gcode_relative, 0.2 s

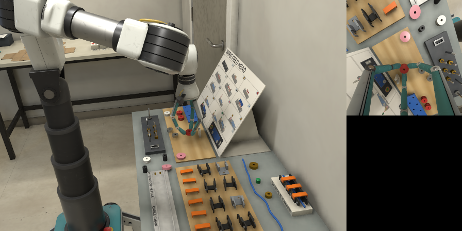R 461 -61 59, 0 0 -100, -53 85 0, 21, tips 0 -17 198, 14 9 199, -15 9 199. Camera 278 -1098 715, 11 87 -49, 99 -15 -5

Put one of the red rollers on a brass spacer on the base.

G91 G1 X-39.7 Y16.1 Z3.8 A0.0 B0.0 C0.0 S6.4
